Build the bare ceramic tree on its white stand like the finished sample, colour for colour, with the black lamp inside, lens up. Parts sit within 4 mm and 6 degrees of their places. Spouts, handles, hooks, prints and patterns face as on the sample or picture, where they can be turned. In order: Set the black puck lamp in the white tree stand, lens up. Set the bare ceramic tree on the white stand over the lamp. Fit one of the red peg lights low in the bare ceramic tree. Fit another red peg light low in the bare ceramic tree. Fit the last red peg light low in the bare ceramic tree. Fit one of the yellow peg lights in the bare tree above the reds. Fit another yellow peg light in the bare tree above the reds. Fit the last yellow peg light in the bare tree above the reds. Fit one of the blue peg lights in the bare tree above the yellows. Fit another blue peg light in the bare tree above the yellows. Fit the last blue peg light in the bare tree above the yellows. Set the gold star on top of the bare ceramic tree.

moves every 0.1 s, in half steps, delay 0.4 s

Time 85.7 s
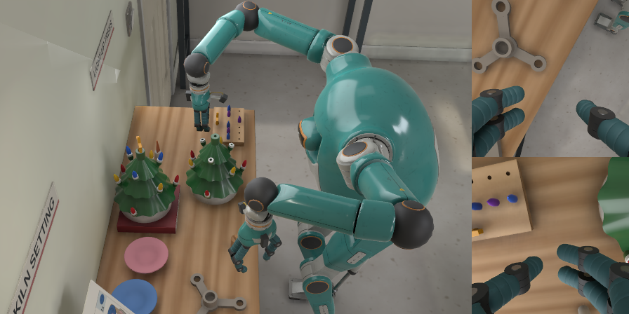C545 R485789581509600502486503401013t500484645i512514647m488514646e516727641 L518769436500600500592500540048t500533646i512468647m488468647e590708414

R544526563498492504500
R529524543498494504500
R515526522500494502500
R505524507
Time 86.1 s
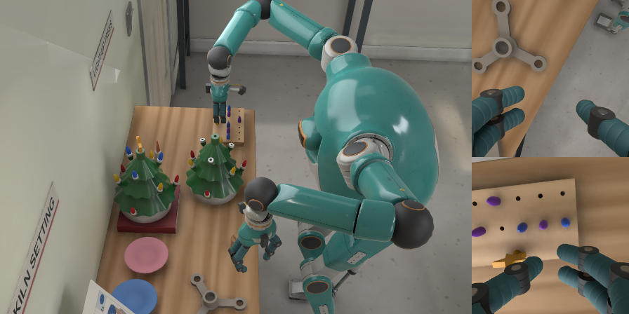C545 R498796599503600500493501400013t500484645i512514647m488514646e530727661 L518769436500600500592500540048t500533646i512468647m488468647e590708414

R502514500500498500500
hold
hold
R498506498
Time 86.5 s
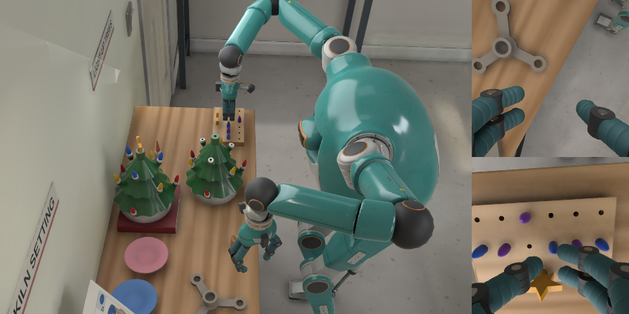C545 R503802607501600500498500400013t500484645i512514647m488514646e539728670 L518769436500600500592500540048t500533646i512468647m488468647e590708414

R496516498
R498526498
R498530500
R500528500
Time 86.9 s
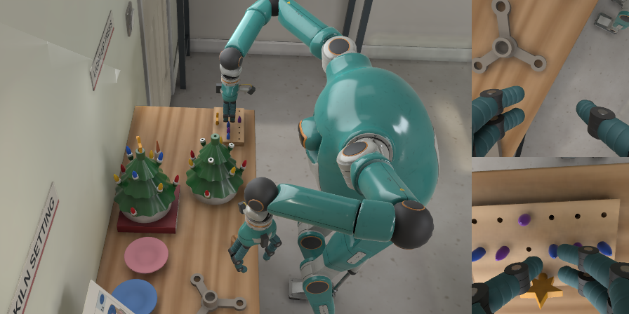C545 R503803607500600500498500400013t500484645i512514647m488514646e539729670 L518769436500600500592500540048t500533646i512468647m488468647e590708414

R500520500
R500510500
hold
hold
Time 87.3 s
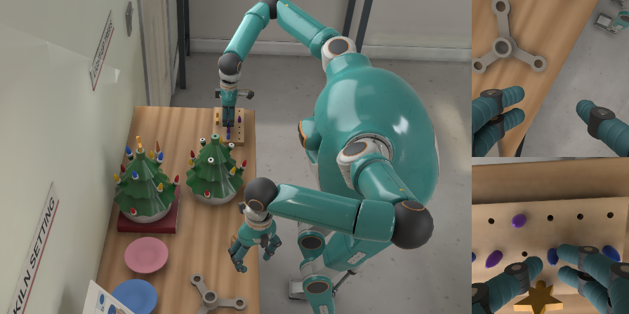C545 R503808607501600500498500400013t500484645i512514647m488514646e538732670 L518770436500600500592500540048t500533646i512468647m488468647e590708414

Rt500504500i500495500m500496500
hold
Rt500504500i500495500m500495500
Rt500504500i500495500m500495500
Rt500504500i500495500m500495500
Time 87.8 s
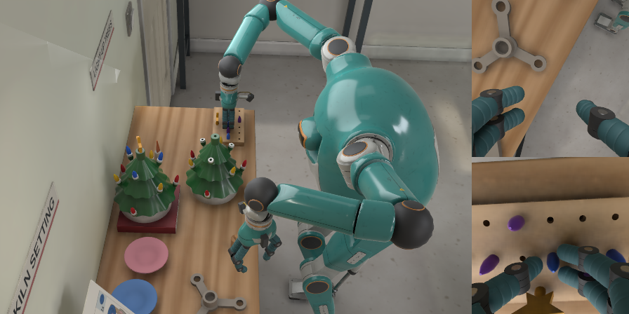C545 R503810607500600500498500400013t500484645i512514647m488514646e538733670 L518770436500600500592500540048t500533646i512468647m488468647e590708414

Rt500499500i500499500m500495500
Rt500501500i500498499m500499500
R500502500t500503498i500497498
R500496500t500504499
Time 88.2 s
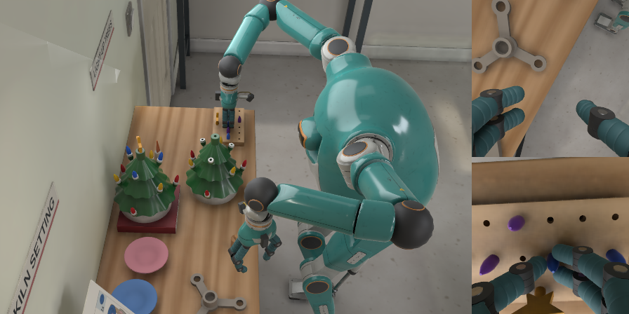C545 R503810607500600500498500400003t500489645i512509647m488509647e538733670 L518770436500600500592500540048t500533646i512468647m488468647e590708414

R500486500i500497499
R500472500500502500500m500499499
R500460500498504500500
R495452491498506498500m500498499e500474496
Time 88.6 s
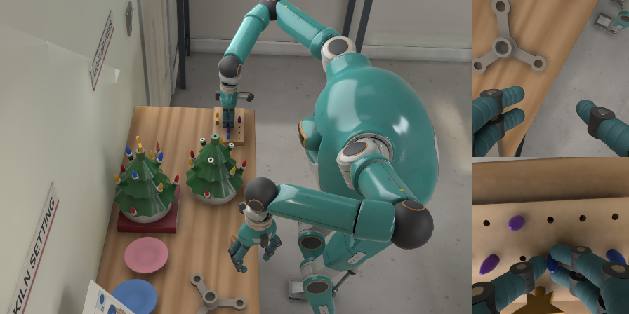C545 R503810607500600500498500400002t500489646i512508647m488507647e538733670 L518770436500600500592500540048t500533646i512468647m488468647e590708414

R487450471498508496500
R478450450495510495500
R470446435495512493500
R467444427495514493500
